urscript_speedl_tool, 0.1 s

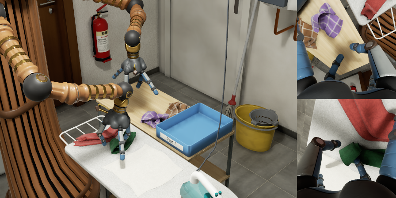R -200 1199 1592, -25 97 -7, 90 26 36, 57, tips 0 -36 179, 146 0 158, 0 41 180, -145 0 157. L -97 1086 1923, 0 100 0, -63 0 -78, 34, tips 0 27 179, 146 0 157, 0 -27 179, -146 0 158. Base. Camera 2124, -1 52 86, 100 2 0

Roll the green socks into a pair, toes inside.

speedl(in_tool([0.004, -0.009, -0.025, -0.32, 0.00, -0.06]), a=5) # right
rq_move(187) # right
set_thumb([0.000, 0.000, 0.000]) # right
set_index([0.000, 0.000, 0.000]) # right
set_middle([0.000, 0.000, 0.000]) # right
set_ring([0.000, 0.000, 0.000]) # right
speedl(in_tool([0.000, 0.000, 0.000, 0.00, 0.00, 0.00]), a=5) # left
rq_move(210) # left
set_thumb([0.000, 0.000, 0.000]) # left
set_index([0.000, 0.000, 0.000]) # left
set_middle([0.000, 0.000, 0.000]) # left
set_ring([0.000, 0.000, 0.000]) # left
set_base([0.000, 0.000, 0.00])
